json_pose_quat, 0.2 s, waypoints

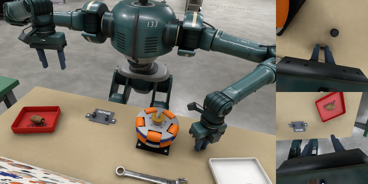R 327 -262 1021, 0 0 -100, 17 -99 0, 58. L 378 321 814, 0 0 -100, -56 83 0, 18. Base. Camera 837 174 1369, -78 -17 -61, -25 97 5
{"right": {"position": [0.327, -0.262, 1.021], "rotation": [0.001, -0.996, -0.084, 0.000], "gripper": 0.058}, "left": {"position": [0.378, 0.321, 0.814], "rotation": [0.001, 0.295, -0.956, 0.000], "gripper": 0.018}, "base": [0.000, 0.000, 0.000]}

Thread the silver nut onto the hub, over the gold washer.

{"right": {"position": [0.326, -0.263, 1.021]}, "left": {"position": [0.378, 0.319, 0.840], "rotation": [0.000, 0.307, -0.952, 0.001], "gripper": 0.000}}
